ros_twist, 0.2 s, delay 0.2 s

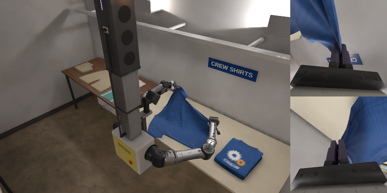R 758 -248 162, 56 26 -79, -80 41 -44, 5. L 842 245 338, 80 -41 -44, 60 56 57, 4. Base. Camera -676 -964 1529, 54 63 -55, 73 -68 -7

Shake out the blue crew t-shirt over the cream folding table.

right_twist: {linear: {x: 0.000, y: 0.000, z: 0.000}, angular: {x: 0.00, y: 0.00, z: 0.00}}
right_gripper: {position: 0.000}
left_twist: {linear: {x: -0.001, y: -0.002, z: 0.000}, angular: {x: 0.00, y: 0.00, z: 0.00}}
left_gripper: {position: 0.006}
cmd_vel: {linear: {x: 0.000, y: 0.000}, angular: {z: 0.00}}
